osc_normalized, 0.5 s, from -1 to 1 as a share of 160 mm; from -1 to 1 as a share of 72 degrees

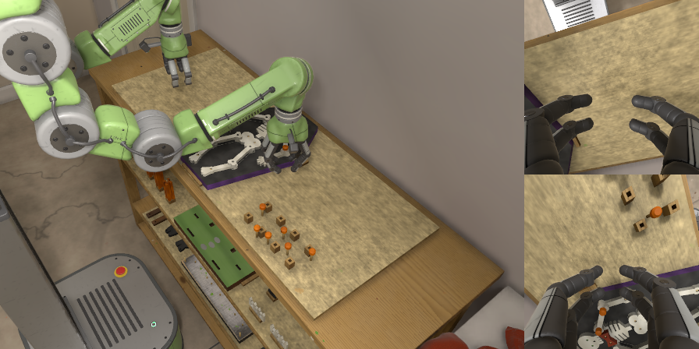R 523 -300 86, 1 1 -100, -88 47 0, 23, tips 18 -20 147, 18 19 146, -18 19 146, -18 -19 147. L 479 138 102, 0 0 -100, 29 96 0, 50, tips 19 33 132, 18 -33 132, -18 -33 132, -18 33 132. Base. Camera -20 -911 893, 42 55 -72, 80 -60 2

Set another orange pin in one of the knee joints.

[-0.486, -0.637, -0.029, -0.003, 0.000, -0.249, 0.65, 0.000, 0.000, 0.000, 0.000, 0.000, 0.000, 0.000, 0.000, 0.000, 0.000, 0.000, 0.000, 0.000, -0.002, 0.000, 0.000, 0.000, 0.000, 0.21, 0.000, 0.000, 0.000, 0.000, 0.000, 0.000, 0.000, 0.000, 0.000, 0.000, 0.000, 0.000, 0.000, 0.000, 0.000]
